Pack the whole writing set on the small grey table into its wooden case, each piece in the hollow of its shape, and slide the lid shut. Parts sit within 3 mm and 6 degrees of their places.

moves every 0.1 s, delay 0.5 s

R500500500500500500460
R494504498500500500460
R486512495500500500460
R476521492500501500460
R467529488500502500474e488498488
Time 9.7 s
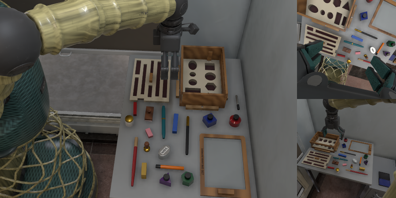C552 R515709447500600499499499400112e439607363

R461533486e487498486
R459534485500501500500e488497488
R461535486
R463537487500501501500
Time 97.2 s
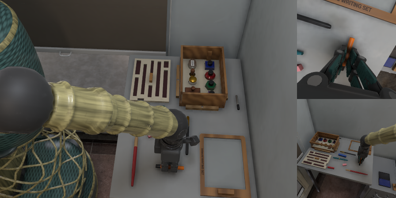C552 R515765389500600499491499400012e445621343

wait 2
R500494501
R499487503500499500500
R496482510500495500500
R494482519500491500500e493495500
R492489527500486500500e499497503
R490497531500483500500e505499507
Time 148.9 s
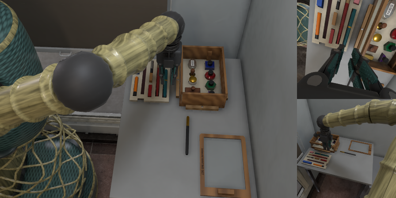C552 R516740460500600500600500493022e468632363

R516506453e489512472
R513517461
R510528470
R505529484
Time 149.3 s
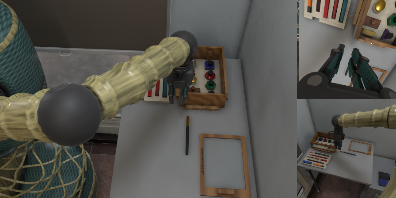C552 R524740438499600500600501492022e464636346

R502524494
R500513499500501500500
hold
hold
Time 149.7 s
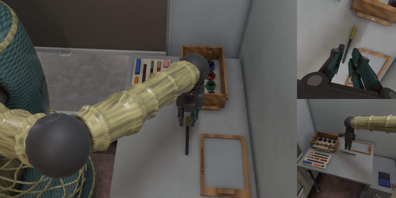C552 R530746419500600500600500491022e460642334

hold
hold
hold
R499508501e504505499
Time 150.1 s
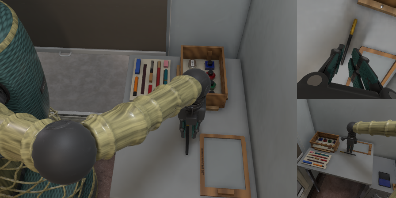C552 R532754416499600499600501490022e462646332

R499516502e507508500
R500521501e508509502
R500521500e507508502
R500517500e506507502
R500512501e504505501
R499506500
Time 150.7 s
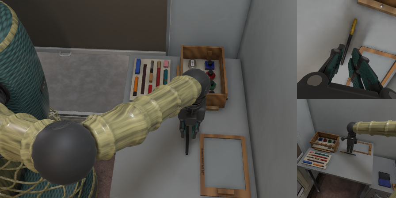C552 R531756416500600499600500491022e463647332

R499501500
hold
R500500501500499500478
hold
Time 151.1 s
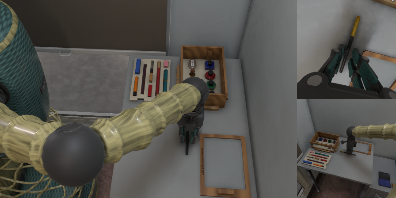C552 R531764416499600499600501491022e465650333

hold
R500499500
hold
hold
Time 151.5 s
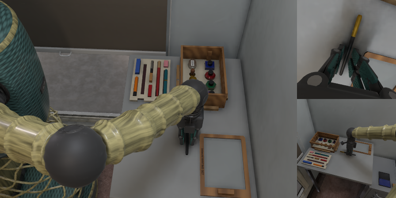C552 R531766416499600499600500490022e466650333

R500491500
R500480500
R500466501e489487497
R498457503e486485497
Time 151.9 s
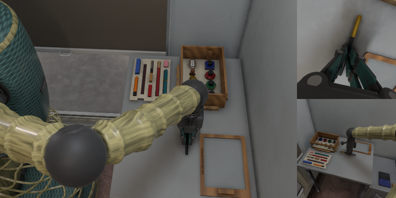C552 R531766417499600499600501491009e466651333

R494455511e487481503
R488460522e491480510
R481473535e499482517
R476488543e505485523
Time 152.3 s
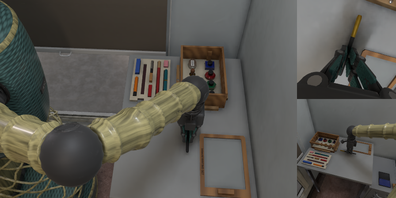C552 R531760416499600500600500491009e464649333

R475497546e508487527
R475500546e509488529
R474500546500499500500e509488530
R474500546e508489531
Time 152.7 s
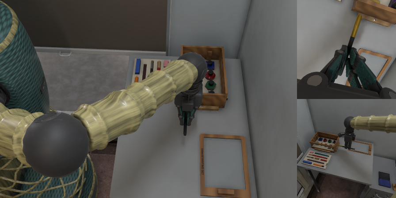C552 R528742423500600499600500491009e459641334

R474500546e508490532
R475500546
R474500546501499501500
R474502545e508493535
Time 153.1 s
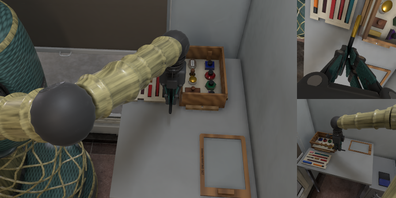C552 R516740443500600499600500491009e461634345

R477511541e510497535
R481522535e512502535
R488533523e514508528
R494538511e515512520
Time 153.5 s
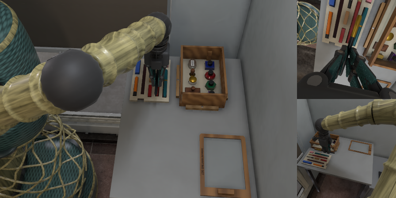C552 R502740465500600498600500493009e465627365

R498534503e513512513
R499526500e510509509
R500513500e505505504
Re501501501
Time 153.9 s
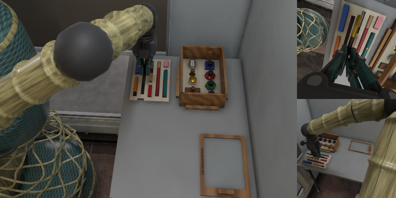C552 R494747479499600498600501493009e468627378

R500500500
hold
hold
R499502500
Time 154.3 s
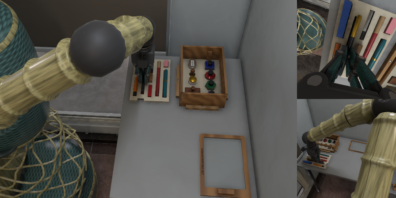C552 R493760481499600499600501493009e474632385

R499505500500499499500
R500507500
R500506500500500500500
hold
hold
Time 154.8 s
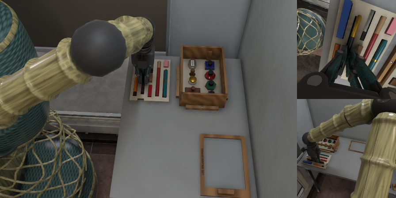C552 R493761481499600499600501493009e474632385

R500500501
hold
R500500500500500500510
R499499500500500500503
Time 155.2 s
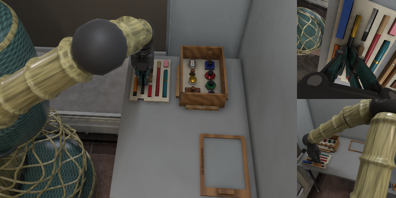C552 R493763481500600499600500494009e475632387

hold
R500500500
hold
hold
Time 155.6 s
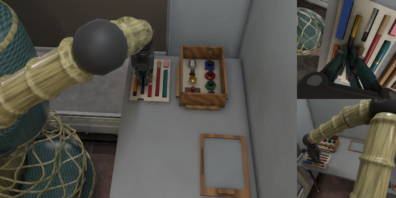C552 R493764481500600499600500494009e475633387

hold
hold
hold
R500493500
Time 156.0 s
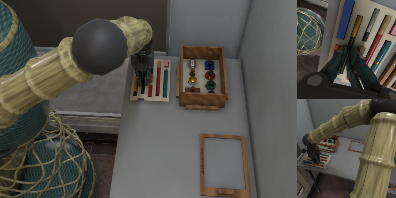C552 R493764481500600499600500494013e475633387

R500485501
R502476502e494494491
R506472502500500500505e494495490
R513479505e498499495
R518490507
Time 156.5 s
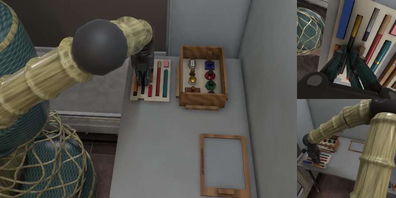C552 R493763481500600499600500494012e475633387

R515502507
R508509504
R503507501
R501502500
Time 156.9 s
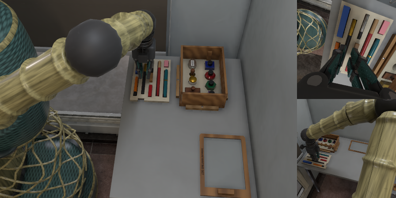C552 R495753482500600500600500494018e472630383

hold
hold
R500506501
R500512501
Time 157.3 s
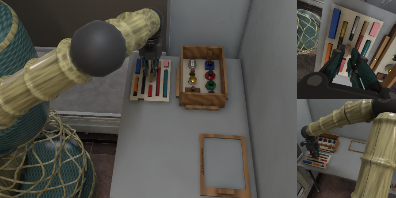C552 R500754484499600499600501494018e474632385

R500516500
R500517500500501500500e507508504
R500514500
R500510500
R500504500
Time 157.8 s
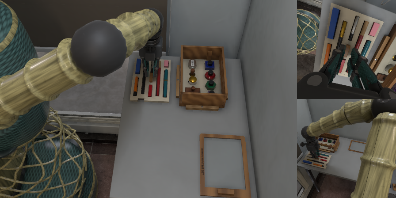C552 R500756484500600499600500494018e475633386

hold
R500500500500500500483
hold
hold
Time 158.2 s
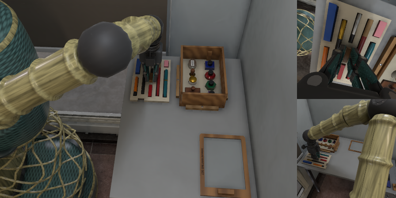C552 R500762484500600499600500493017e477635388

hold
hold
hold
R500491500
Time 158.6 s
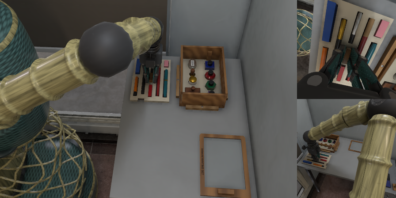C552 R500763484500600499600500493012e477636388

R501481500
R501466500e489488489
R500456500500501500500e486485486
R502454500500505500500e484483489
R505459500500510500500e484484494
